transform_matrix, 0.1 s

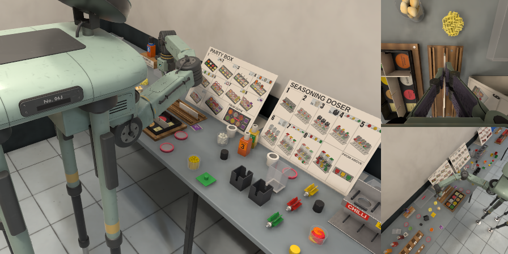R 727 398 88, 1 0 -100, 100 1 1, 2. Base. Camera -188 -750 819, 58 60 -55, 75 -66 7
matrix: -0.009 1.000 0.006 0.727 1.000 0.009 0.005 0.398 0.005 0.006 -1.000 0.088; gripper: 0.002
base: 0.000 0.000 0.000

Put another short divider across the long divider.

matrix: -0.115 0.993 -0.001 0.709 0.993 0.115 -0.004 0.383 -0.004 -0.001 -1.000 0.115; gripper: 0.000
